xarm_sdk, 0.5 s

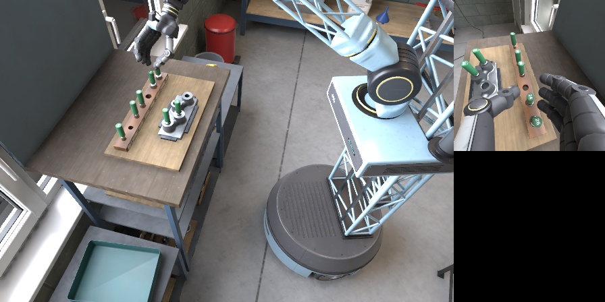R 803 -303 1012, 44 61 -66, 81 -58 0, 36, tips 0 -30 176, 30 28 178, 0 29 178, -30 28 178. Base. Camera 591 679 1771, -5 -59 -81, -100 6 2
arm.set_servo_cartesian([803.2, -303.2, 1011.9, 180.0, -49.0, 54.5])
arm.set_gripper_position(201)
arm.move_thumb(0.0, -30.5, 175.6)
arm.move_index(30.3, 28.2, 178.1)
arm.move_middle(0.0, 28.8, 178.1)
arm.move_ring(-30.3, 28.2, 177.8)
base.move(0.0, 0.0, 0.0)

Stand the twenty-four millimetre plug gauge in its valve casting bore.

arm.set_servo_cartesian([804.7, -303.4, 1009.3, 179.5, -49.1, 54.5])
arm.set_gripper_position(202)
arm.move_thumb(0.0, -30.1, 175.5)
arm.move_index(30.3, 28.1, 177.9)
arm.move_middle(0.0, 29.3, 178.1)
arm.move_ring(-30.3, 28.3, 177.7)
